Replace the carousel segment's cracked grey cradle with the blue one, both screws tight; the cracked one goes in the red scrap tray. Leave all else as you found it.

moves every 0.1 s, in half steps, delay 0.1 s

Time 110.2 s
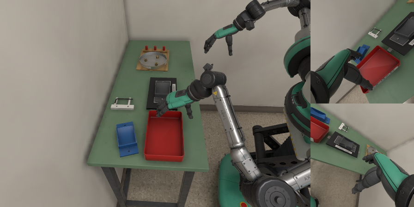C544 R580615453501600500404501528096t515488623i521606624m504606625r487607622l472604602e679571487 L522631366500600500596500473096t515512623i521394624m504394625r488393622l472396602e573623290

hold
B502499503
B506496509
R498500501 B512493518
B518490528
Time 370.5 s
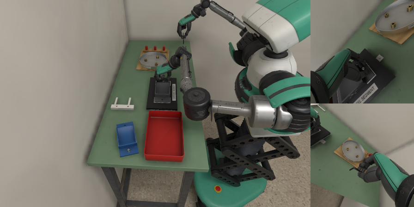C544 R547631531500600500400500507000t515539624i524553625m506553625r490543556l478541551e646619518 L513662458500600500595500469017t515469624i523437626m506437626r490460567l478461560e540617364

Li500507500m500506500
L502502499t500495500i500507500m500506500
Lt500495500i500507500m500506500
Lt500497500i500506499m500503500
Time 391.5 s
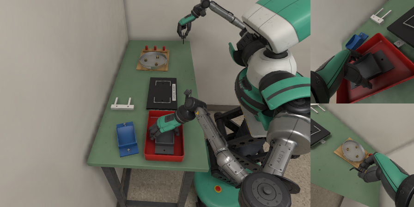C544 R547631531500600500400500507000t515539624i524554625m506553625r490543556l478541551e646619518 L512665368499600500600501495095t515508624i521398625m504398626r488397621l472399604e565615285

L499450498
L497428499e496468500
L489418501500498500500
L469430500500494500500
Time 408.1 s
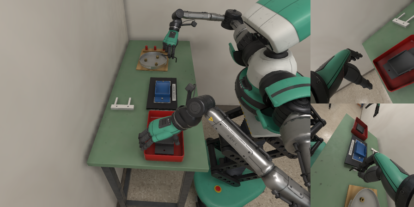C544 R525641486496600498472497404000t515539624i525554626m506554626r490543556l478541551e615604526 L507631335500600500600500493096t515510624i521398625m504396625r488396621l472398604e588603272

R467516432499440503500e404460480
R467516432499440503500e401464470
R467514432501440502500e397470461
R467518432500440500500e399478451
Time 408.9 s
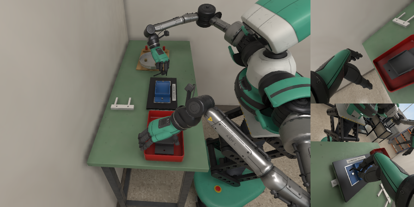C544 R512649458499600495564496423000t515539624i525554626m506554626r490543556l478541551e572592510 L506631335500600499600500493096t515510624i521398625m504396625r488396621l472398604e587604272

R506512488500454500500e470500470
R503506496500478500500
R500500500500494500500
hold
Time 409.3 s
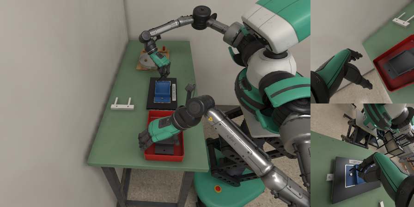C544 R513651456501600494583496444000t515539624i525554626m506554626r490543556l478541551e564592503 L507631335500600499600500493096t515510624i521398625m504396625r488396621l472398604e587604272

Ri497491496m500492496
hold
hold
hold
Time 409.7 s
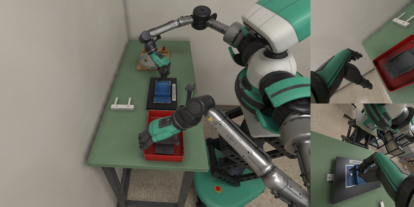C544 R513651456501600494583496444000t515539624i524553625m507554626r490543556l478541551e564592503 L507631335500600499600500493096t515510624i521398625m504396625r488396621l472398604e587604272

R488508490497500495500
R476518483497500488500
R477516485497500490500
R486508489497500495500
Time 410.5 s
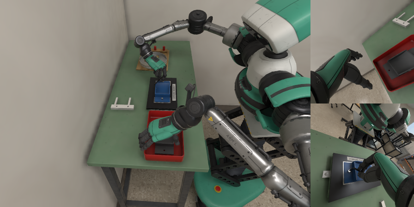C544 R509654453508599492582489444000t515539624i524553625m507554626r490543556l478541551e558595496 L507631335500600499600500493096t515510624i521398625m504396625r488396621l472398604e587604272

hold
hold
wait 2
R501500497t503515495i498492497m498491496
R501502497
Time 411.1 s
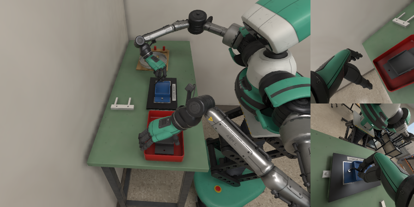C544 R509654453507599492582489444000t515539624i524553625m507554626r490543556l478541551e558595496 L507631335500600499600500493096t515510624i521398625m504396625r488396621l472398604e587604272

R501504497
R500502500500502500500
R496500502500512500500
R494500505500526500500
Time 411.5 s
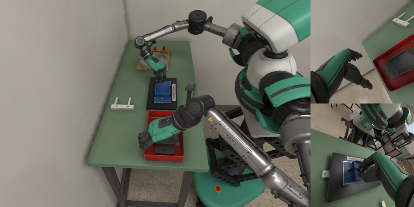C544 R509655452507599492582489444000t516538625i524554625m506553626r490543556l478541551e558596496 L507631335500600499600500493096t515510624i521398625m504396625r488396621l472398604e587604272

R495500509500540500500
R494500510500550500500e531496536
R493498512499554498500e536496538
R494498514497554499500t501516494m500493496e542500542
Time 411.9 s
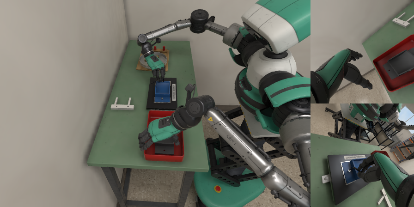C544 R508655454505599491564490424000t516538625i524554625m506553626r490543556l478541551e563596502 L507631335500600499600500493096t515510624i521398625m504396625r488396621l472398604e587604272

R495500513498554501500e544496541
R497500512500552500500
R497498512500552500500
R498500514500554500500
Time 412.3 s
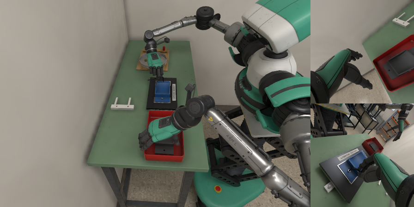C544 R506655456501599489528489405000t515538624i524554625m506553626r490543556l478541551e572595510 L507631335500600499600500493096t515510624i521398625m504396625r488396621l472398604e587604272

R501500515498554501500
R503500514498552501500
R504498513500552500500e553496527
R504500513501554502500
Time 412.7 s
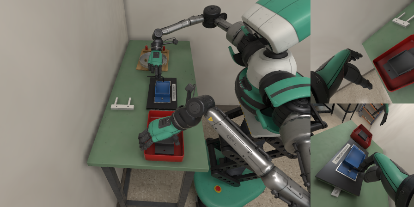C544 R506656459497599489489489401000t515539624i524554625m506553626r490543556l478541551e583596518 L507631335500600500600500493096t515510624i521398625m504396625r488396621l472398604e587604272

R504500513501554502500
R508500512500552500500
R508500512500552500500
R510500511500554500500
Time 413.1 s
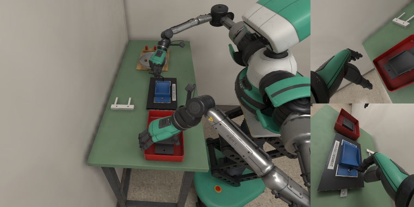C544 R507656462493599492451490413000t515539624i524554625m506553626r490543556l478541551e595596522 L507631335500600500600500493096t515510624i521398625m504396625r488396621l472398604e587604272

R512500510499554498500e541520511
R511500508499554498500e537520509
R511500508500554500500
R510498506500548500500
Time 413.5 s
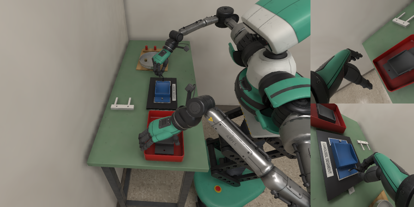C544 R509656464491599495421490439000t515539624i524554625m506553626r490543556l478541551e604600525 L507632335500600499600500493096t515510624i521398625m504396625r488396621l472398604e587604272

R504498505500522500500
R497498499501494502500
R495500498501484502500
R496502500500488500500
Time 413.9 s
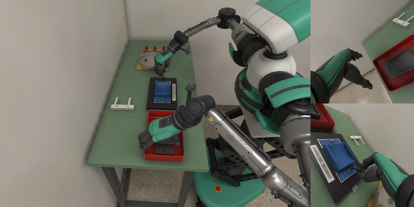C544 R510656465489599497412489454000t515539624i524554625m506554626r490543556l478541551e606601525 L507631335500600499600500493096t515510624i521398625m504396625r488396621l472398604e587604272

R505502502499514498500
R511500504499538498500
R508498503500530500500
hold
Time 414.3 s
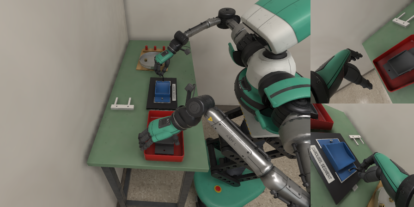C544 R510656465490599498408489461000t515539624i524553625m506554626r490543556l478541551e607602525 L507631335500600499600500493096t515510624i521398625m504396625r488396621l472398604e587604272

hold
hold
hold
hold
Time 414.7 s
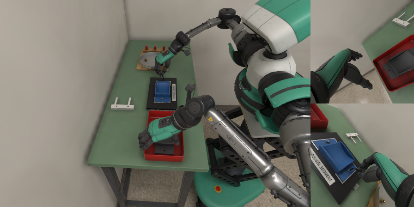C544 R511656466489599498407489466000t515539624i524553625m506554626r490543556l478541551e607602525 L507631335500600499600500493096t515510624i521398625m504396625r488396621l472398604e587604272

hold
R504498500500520500500
R510500502497542499500
R517500503495564498500
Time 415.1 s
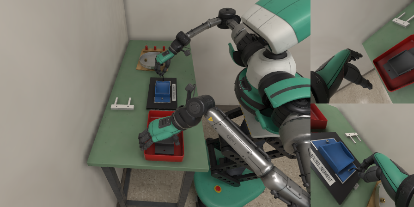C544 R511656466489599499405490471000t515539624i524553625m506554626r490543556l478541551e607602525 L507631335500600499600500493096t515510624i521398625m504396625r488396621l472398604e587604272

R521500501496580500500
R522500496496590500500
R521498492496592500500
R519500489497590499500i498493497m499491495e395454458
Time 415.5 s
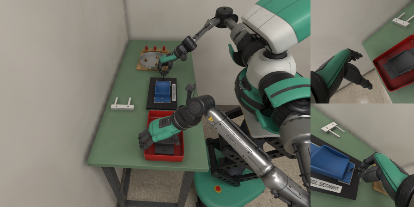C544 R515656466489599501404489526000t515539624i524553625m506554626r490543556l478541551e600599524 L507631335500600499600500493096t515510624i521398625m504396625r488396621l472398604e587604272

R519500484499590498500e385454442
R515500481502592499500e384464430
R513502480501588497500e398482427
R508500480501572497500e426478438
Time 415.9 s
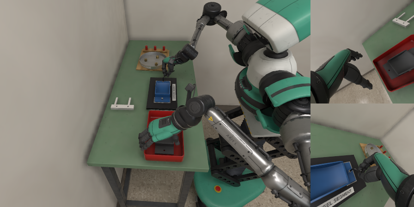C544 R519656463491599506442489581000t515538624i523553625m506554626r490543556l478541551e577591513 L507631335500600499600500493096t515510624i521398625m504396625r488396621l472398604e587604272

R506500484501552497500e450472447 Le500498500
R503500492501528497500e474480468
hold
R500500500499502498500
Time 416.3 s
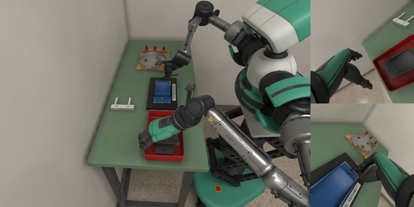C544 R520656460494599510477489597000t514539624i523553625m506553625r490543556l478541551e566587503 L507632335500600499600500493096t515510624i521398625m504396625r488396621l472398604e587604272

hold
hold
hold
R503498501
R503496501e502492499
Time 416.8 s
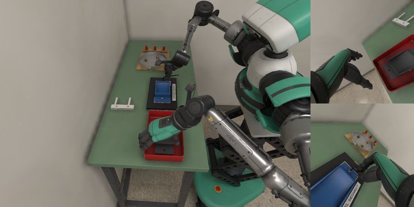C544 R520656460495599510478489597000t515539624i523553625m506553625r490543556l478541551e566587503 L507631335500600499600500493096t515510624i521398625m504396625r488396621l472398604e587603272

R503492501e503484496
R502488499e504476494 L502498499501500502500
R503488501500496500500e505484497
R498488505500478500500e520490515
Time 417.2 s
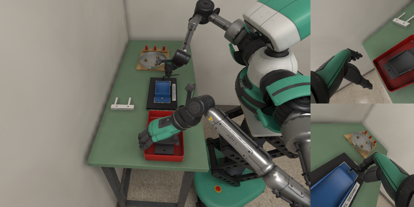C544 R521654460495599510478489597000t515539624i523554625m506553625r490543556l478541551e566583502 L507631335500600500600500493096t515510624i521398625m504396625r488396621l472398604e588603272

R495488513500456500500e542494537
R495496522500424500500
R488492526501398502500
R483492524501388502500
